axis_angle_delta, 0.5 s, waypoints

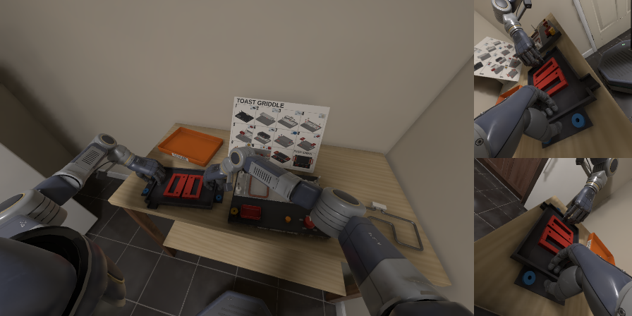R 504 201 21, 7 0 -100, -2 100 0, 21, tips 15 29 124, 21 65 125, 4 65 125, -13 66 121, -28 67 109. L 475 468 23, 7 0 -100, -19 98 -1, 21, tips 15 -29 124, 21 -65 126, 4 -65 126, -12 -66 122, -28 -67 109. Base. Camera 114 20 626, 69 15 -71, 21 -98 0

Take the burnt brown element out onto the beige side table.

right position: 0.0 -0.2 4.7; thumb: 0.0 0.0 0.0; index: 0.0 0.1 0.0; middle: 0.0 0.0 0.0; ring: 0.0 0.0 0.0; little: 0.0 0.0 0.0
left position: -0.1 -0.1 4.9; gripper: 2.2; thumb: 0.0 0.0 0.0; index: 0.0 0.0 0.0; middle: 0.0 -0.1 0.0; ring: 0.0 0.0 0.0; little: 0.0 0.0 0.0
base: 0.0 0.0 0.0
